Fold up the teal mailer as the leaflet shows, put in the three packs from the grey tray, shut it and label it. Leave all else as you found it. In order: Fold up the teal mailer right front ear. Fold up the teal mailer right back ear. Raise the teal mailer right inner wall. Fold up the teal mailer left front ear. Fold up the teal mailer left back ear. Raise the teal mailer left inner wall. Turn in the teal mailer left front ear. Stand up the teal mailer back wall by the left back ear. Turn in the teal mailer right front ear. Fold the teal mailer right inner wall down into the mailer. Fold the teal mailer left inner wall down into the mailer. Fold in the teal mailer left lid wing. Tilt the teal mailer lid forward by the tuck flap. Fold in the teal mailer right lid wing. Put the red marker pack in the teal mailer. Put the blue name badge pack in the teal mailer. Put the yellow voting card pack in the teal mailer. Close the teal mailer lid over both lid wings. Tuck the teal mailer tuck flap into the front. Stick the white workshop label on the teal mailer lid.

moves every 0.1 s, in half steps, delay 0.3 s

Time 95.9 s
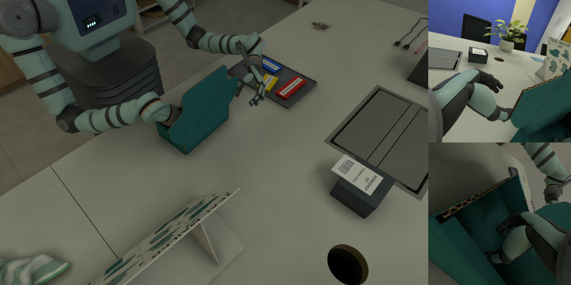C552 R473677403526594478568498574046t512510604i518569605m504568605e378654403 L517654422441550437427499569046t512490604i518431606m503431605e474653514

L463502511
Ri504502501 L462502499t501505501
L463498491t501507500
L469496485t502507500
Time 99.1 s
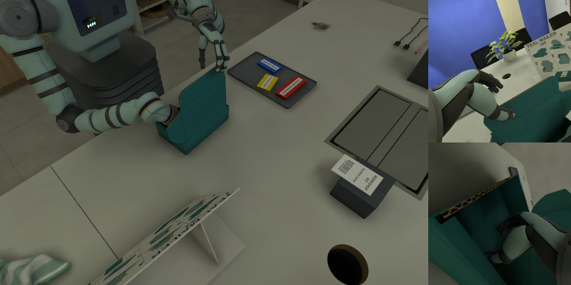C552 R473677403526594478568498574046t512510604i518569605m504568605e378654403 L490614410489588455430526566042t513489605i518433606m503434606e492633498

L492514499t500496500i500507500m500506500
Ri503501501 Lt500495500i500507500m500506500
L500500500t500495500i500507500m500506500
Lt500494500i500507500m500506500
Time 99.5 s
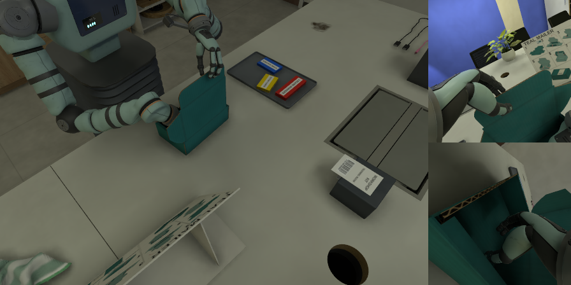C552 R473677403526594478568498574046t512510604i518569605m504568605e378654403 L488619409490588455430526566023t513480605i518444606m503444606e490635499

Lt500494499i500508499m500506499
Lt500494499i500508499m500506499
Lt500494500m500506500
Lt500496500i500501499
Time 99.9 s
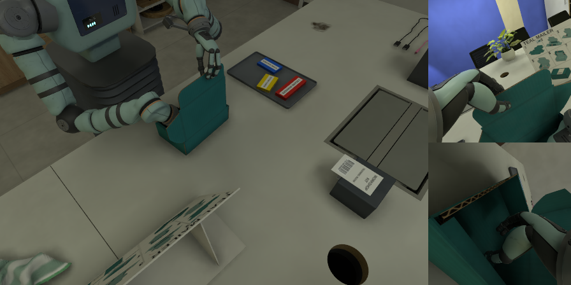C552 R473676403526594478568498574046t512510604i518569605m504568605e378654403 L488619409489588454430526566009t513474605i518452606m503451605e490636499

Ri504502501 Lt500499500i500501499m500502500
Lt501489496i499509497m501502498
Lt503478489i498518492m501506495
Lt504470483i497523488m501509494
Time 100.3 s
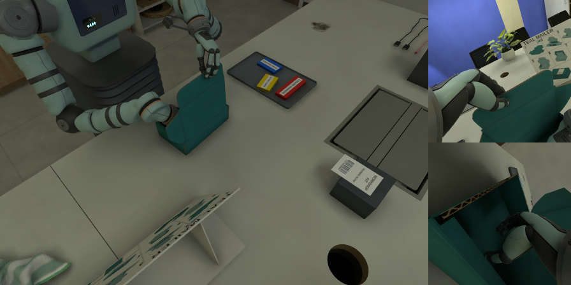C552 R473676403526594478568498574046t512510604i518569605m504568605e378654403 L488619409489588454430526566001t513470605i518456605m503456606e490636499

Lt504472484
Li497523487m500509495
hold
hold
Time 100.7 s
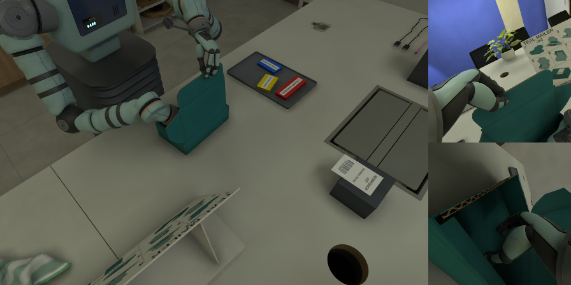C552 R473676403526594478568498574046t512510604i518569606m504568605e378654403 L488619409489588454430526566000t513467603i518457605m505457604e490636499

Ri504502500
hold
L498496502500502498500
L493498507493502493500
L487500511487500485500
Ri503501501 L481506518478500478500
L478512522471500470500
L474522524471500466500
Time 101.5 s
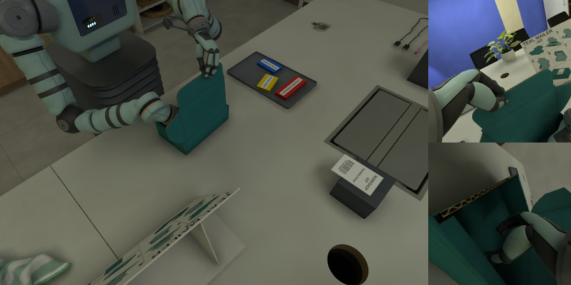C552 R473677403526594478568498574046t512510604i518569605m504568605e378654403 L487620410493587451431531565000t514467603i518457605m505458604e489638502

L476530522471500466500
L481542518469500469500
L487552513469500469500e467528577
L495558506471500466500e464524567
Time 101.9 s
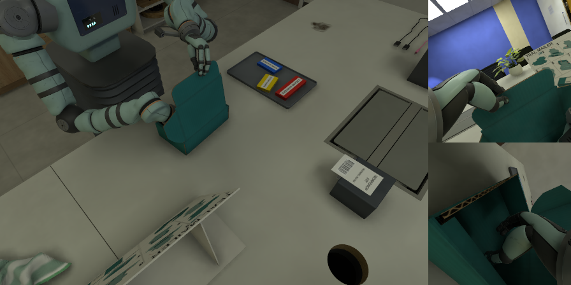C552 R473677403526594478568498573046t512510604i517569605m504568605e378654403 L482621415511574434441559555000t514466603i518457606m505457604e484646516

L500560498473500466500e454528552
L505554494475500470500e449528535
L503546494478500476500t502480490i497519491m499511495e452524520
Ri505501501 L504534496489502487500t501491497i499506498m499504499e471516511
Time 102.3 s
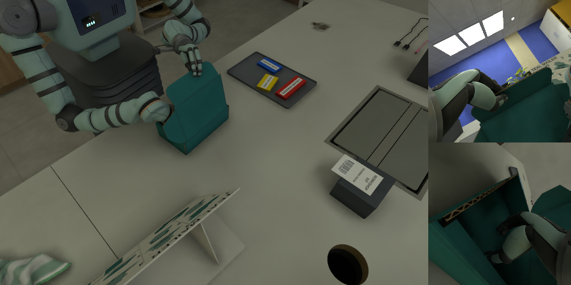C552 R472677404526594477568499573046t512510604i517569605m504568605e379654403 L479628418528550418459583537000t515464602i519455606m505453605e476652530

L504522496t501498499i500498500m500501500e490506503
L505516494504500502500t502499499i500498500m500501499
Ri505501500 Lt502500499i500499500m500502499
Lt501501499i500499499m500502498
